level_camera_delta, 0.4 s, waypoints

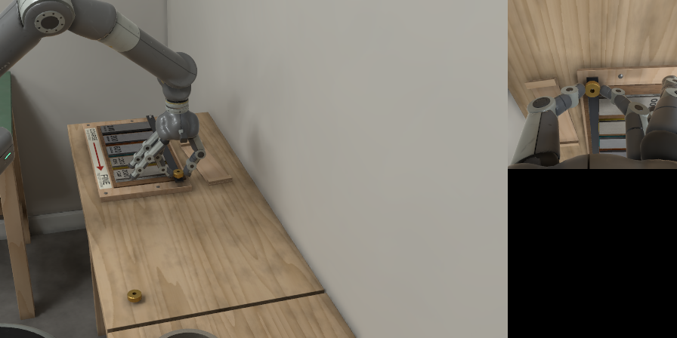R -169 854 1572, 0 100 0, -98 0 -22, 24, tips 0 -25 176, 30 119 161, 0 23 178, -30 120 161. Base. Camera 911, 2 47 88, 100 -4 0

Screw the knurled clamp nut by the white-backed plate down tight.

R500499500500535500485t500511496i500488508m500481493r500488508
